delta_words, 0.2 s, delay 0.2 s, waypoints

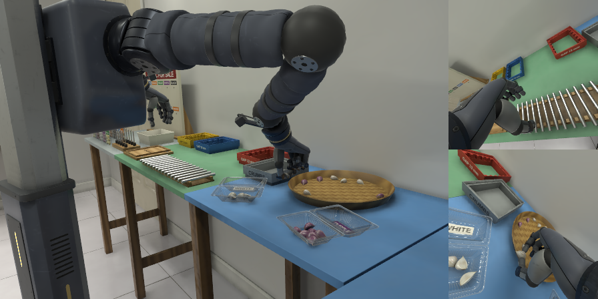R 158 293 905, 0 100 0, 68 0 74, 5, tips 18 31 107, 18 59 109, 6 44 68, -10 41 60, -22 40 55. L -245 167 1283, 0 100 0, -65 0 -76, 60, tips 15 -10 124, 21 -84 125, 4 -84 125, -12 -85 122, -27 -87 109. Camera 352, -1 22 98, 100 5 0

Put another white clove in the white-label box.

R left 58 down 2 away 15 ccw 17 close 5t500502498i501496498m500500500r501500500l501500499 L right 1t500500500i500500500m500500500r500500500
